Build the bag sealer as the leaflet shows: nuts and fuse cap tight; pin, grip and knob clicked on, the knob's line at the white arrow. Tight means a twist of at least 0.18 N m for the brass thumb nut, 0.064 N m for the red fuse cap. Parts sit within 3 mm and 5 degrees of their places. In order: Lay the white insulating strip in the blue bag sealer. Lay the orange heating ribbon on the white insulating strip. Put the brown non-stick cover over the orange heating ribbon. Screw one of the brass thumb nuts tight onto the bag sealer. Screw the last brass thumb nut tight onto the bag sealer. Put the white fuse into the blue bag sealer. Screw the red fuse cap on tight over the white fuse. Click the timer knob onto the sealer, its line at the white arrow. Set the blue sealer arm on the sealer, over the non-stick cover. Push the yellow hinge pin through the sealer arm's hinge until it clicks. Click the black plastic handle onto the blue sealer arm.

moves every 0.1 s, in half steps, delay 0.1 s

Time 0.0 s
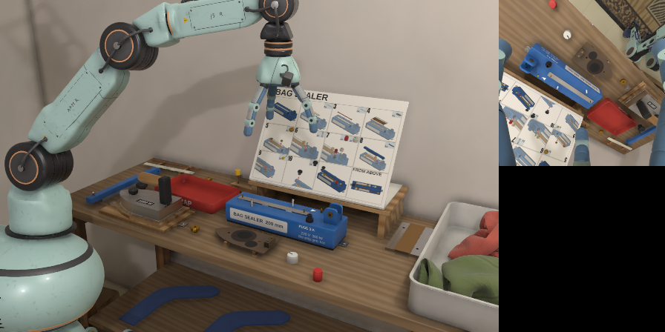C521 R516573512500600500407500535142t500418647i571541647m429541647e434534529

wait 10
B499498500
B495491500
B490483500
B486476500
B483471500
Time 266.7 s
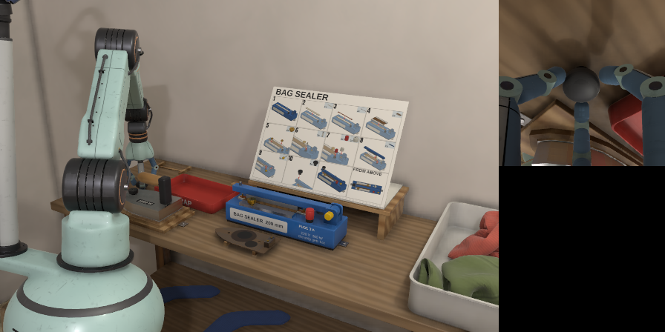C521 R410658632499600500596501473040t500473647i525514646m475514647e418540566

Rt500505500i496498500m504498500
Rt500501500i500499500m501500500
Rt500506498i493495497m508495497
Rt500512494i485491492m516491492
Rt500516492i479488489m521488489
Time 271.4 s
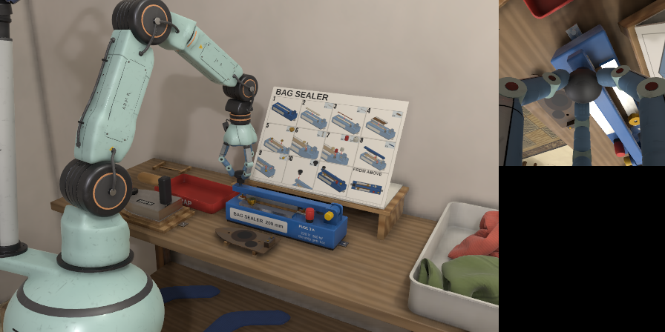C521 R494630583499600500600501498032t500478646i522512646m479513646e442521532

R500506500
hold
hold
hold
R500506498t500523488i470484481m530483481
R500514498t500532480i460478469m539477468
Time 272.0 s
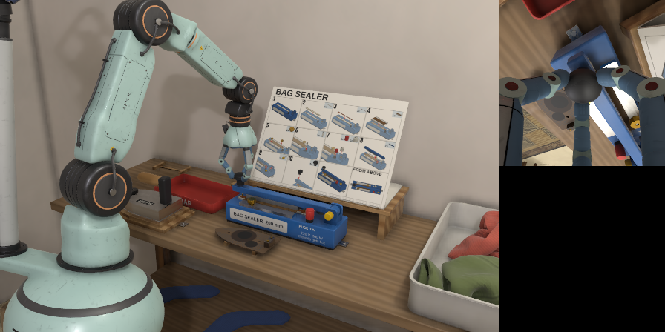C521 R494632583499600500600501498032t500478646i522512646m479513646e442521533

R500516498i460478468m539477467
R500520498t500532480m539477468
R500524498
R500528498t500532480i461477469
R500530498
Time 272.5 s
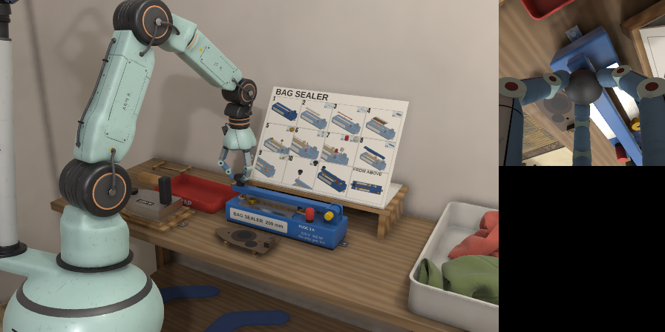C521 R493633582500600500600500498031t500479645i521513645m479512645e442521533

R502532498
hold
R500532498
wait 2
R502518498
R502506498
R500502498
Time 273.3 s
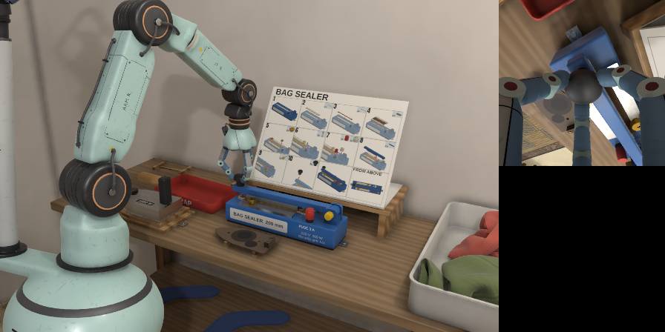C521 R494633583499600500600501498031t500478645i521512645m480512645e442521533

R500500498
hold
R500500500
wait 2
Rt500518492i477487488m522487488
Rt500499500i499500500m501500500
Rt500498500i501501500m499501500
R500500500t500496500i503502500m497502500
Rt500489500i509505500m491505500
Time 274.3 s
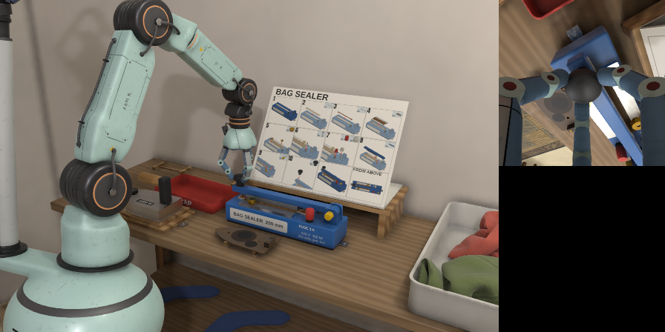C521 R493633582499600500600501498035t500476646i523513646m478513646e442521533

Rt500474500i522513500m478512500
Rt500478501i518511501m481511501
Rt500486501i512507501m487507501
Ri503502500m496502500
hold
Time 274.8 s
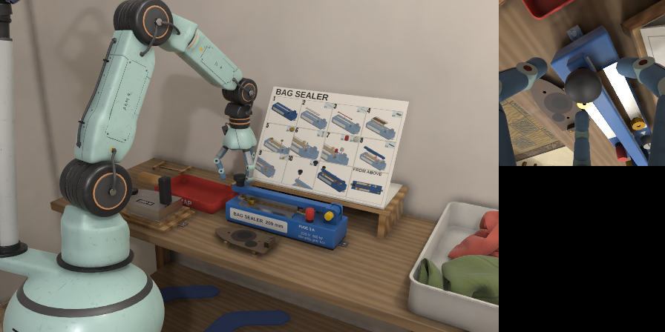C521 R493633582499600500600501498081t500452646i542524647m458524646e442521533

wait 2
R500486500
R500464500
R496442491
R486428476
R476420460
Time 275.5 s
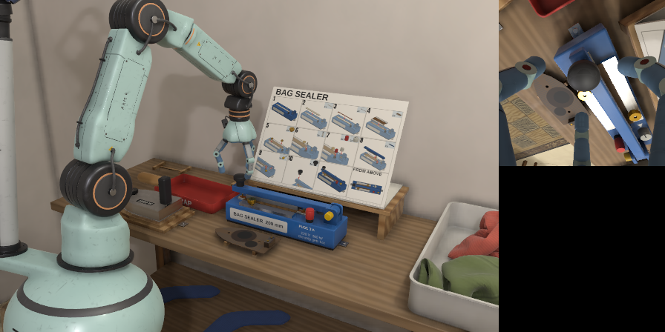C521 R493625582499600500600501498082t500451647i542524646m458524646e439519530

R466420442
R466434440500500500500
R473452455
R486472475
R496488491
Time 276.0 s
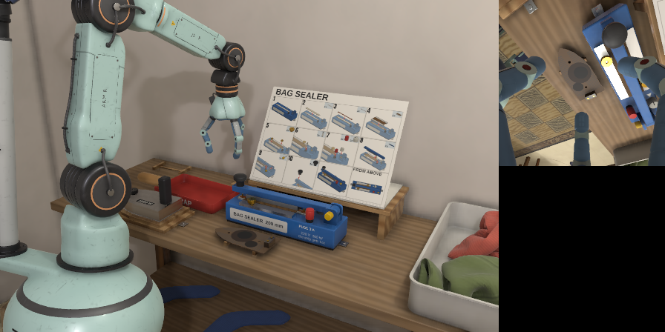C521 R485607569500600501600500498082t500451647i542524646m458524646e425513515

hold
hold
hold
hold
hold
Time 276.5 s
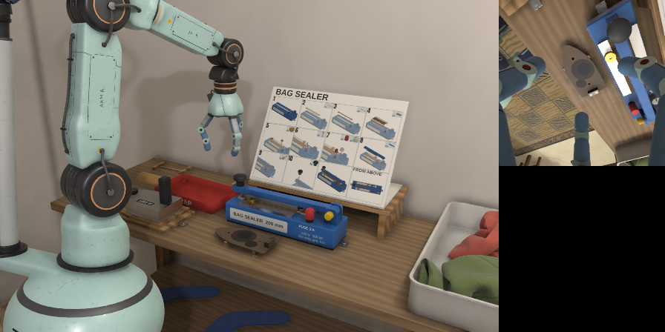C521 R485605567499600500600501498082t500451647i542524646m458524646e424512514

hold
hold
hold
hold
hold
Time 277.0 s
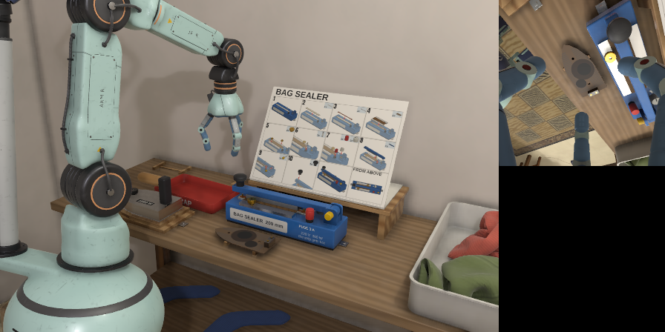C521 R485605567499600500600501498082t500451647i542524646m458524646e424512514

done
